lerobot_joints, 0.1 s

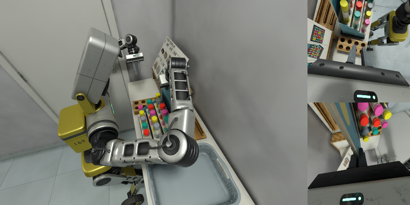R joints 125 36 -92 98 129 -73 164, 408 -27 350, 8 52 -85, -99 15 0, 4. L joints 131 76 -104 109 139 -94 -58, 330 254 300, -9 -55 -83, -99 17 0, 16. Torso joints 374. Base. Camera 157 -520 791, 23 67 -70, 92 -39 -8
{"right_j1.pos": 124.6, "right_j2.pos": 35.7, "right_j3.pos": -92.1, "right_j4.pos": 97.8, "right_j5.pos": 129.2, "right_j6.pos": -73.2, "right_j7.pos": 163.9, "right_grip.pos": 3, "left_j1.pos": 131.4, "left_j2.pos": 76.2, "left_j3.pos": -104.4, "left_j4.pos": 109.1, "left_j5.pos": 138.8, "left_j6.pos": -94.2, "left_j7.pos": -57.7, "left_grip.pos": 15, "t1.pos": 373.8, "forward.pos": 0.0, "left.pos": 0.0, "turn_left.pos": 0.0}

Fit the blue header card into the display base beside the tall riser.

{"right_j1.pos": 124.5, "right_j2.pos": 35.4, "right_j3.pos": -92.2, "right_j4.pos": 97.5, "right_j5.pos": 129.2, "right_j6.pos": -73.2, "right_j7.pos": 163.9, "right_grip.pos": 0, "left_j1.pos": 131.4, "left_j2.pos": 76.2, "left_j3.pos": -104.4, "left_j4.pos": 109.1, "left_j5.pos": 138.8, "left_j6.pos": -94.2, "left_j7.pos": -57.7, "left_grip.pos": 15, "t1.pos": 373.8, "forward.pos": -0.1, "left.pos": 0.0, "turn_left.pos": 0.0}
